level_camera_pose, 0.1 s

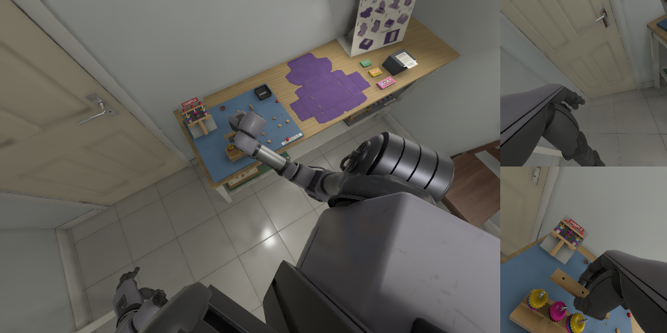R -59 720 407, 0 100 0, -51 0 86, 16, tips 15 31 124, 22 63 125, 5 63 125, -12 43 56, -28 40 50. L -347 695 -182, 0 100 0, 86 0 -51, 96, tips 15 12 123, 26 -105 124, 5 -106 125, -16 -106 122, -40 -102 103. Base. Camera 1710, 0 95 32, 100 0 0
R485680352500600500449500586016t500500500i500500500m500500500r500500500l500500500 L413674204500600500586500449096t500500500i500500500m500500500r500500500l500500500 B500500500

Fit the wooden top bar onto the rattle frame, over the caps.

R485679350500600500449500586001t503522492i499489496m500490496
